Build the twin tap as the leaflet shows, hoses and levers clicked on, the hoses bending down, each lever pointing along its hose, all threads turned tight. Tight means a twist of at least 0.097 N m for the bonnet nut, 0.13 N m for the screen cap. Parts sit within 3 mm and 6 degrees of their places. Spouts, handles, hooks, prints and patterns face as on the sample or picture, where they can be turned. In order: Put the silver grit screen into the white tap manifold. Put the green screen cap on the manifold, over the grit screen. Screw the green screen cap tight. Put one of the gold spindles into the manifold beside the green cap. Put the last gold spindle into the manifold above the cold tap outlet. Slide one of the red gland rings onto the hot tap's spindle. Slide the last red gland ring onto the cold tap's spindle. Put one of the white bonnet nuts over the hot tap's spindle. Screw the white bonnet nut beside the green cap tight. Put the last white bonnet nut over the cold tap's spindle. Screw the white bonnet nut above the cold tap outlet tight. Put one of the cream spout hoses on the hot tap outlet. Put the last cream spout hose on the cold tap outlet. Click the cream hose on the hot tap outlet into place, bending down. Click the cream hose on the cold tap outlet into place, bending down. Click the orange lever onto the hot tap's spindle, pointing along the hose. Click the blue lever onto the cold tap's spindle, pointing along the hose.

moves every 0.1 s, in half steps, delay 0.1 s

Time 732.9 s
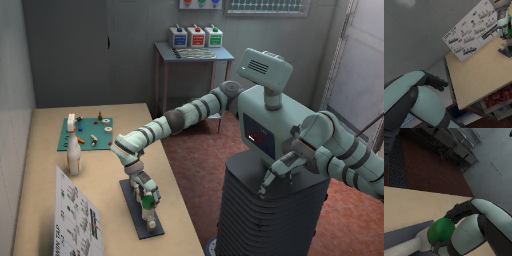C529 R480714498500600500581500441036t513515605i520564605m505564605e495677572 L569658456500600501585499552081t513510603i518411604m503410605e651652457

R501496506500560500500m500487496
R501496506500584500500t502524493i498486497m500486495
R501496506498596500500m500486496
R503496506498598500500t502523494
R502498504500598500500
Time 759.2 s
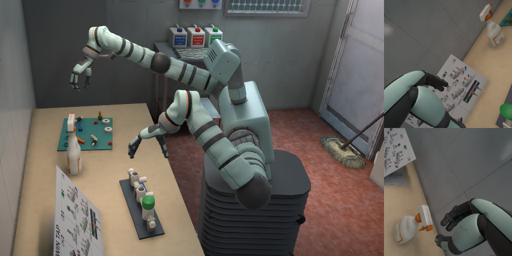C529 R405659589500600500432500427017t513527603i520556605m505556604e476646640 L481658485501600500600499503081t513510603i518411604m503410605e553652446

R473594536500508500500
R473594536500508500500
R471594539500508500500
R471594539500508502500
R471594537500506502500e498542504
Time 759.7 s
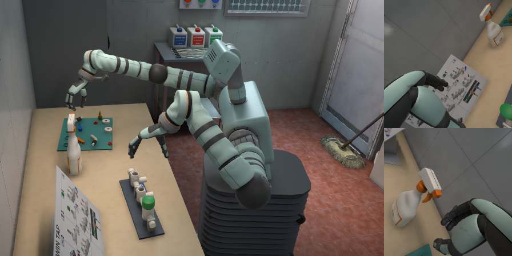C529 R396686599501600500426500432024t512521604i520557605m505558605e474661647 L481658485501600500600499503081t513510603i518411604m503410605e553653446

R473592536500506500500
R477588532500506500500
R482582524500506502500
R491566515
R499550510
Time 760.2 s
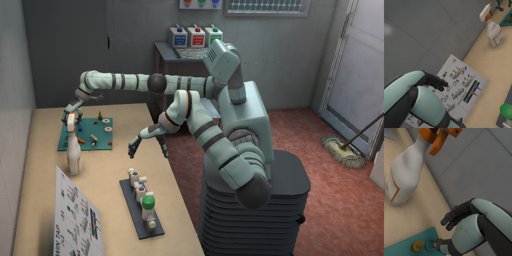C529 R389711607500600500423500437024t512521604i520557605m505558605e474673648 L481658485501600500600499503081t513510603i518411604m503410605e553653446

R503534506500502500500
R502518502
R504506502
hold
hold
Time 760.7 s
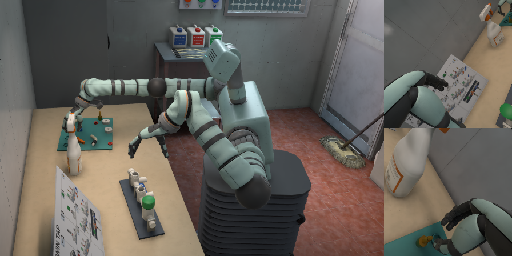C529 R388718607500600500422500437024t512521604i520557605m505558605e474677647 L481658485501600500600499503081t513510603i518411604m503410605e553653446

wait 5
R506502503
R508510503
R506520501
R506530501
R506534501
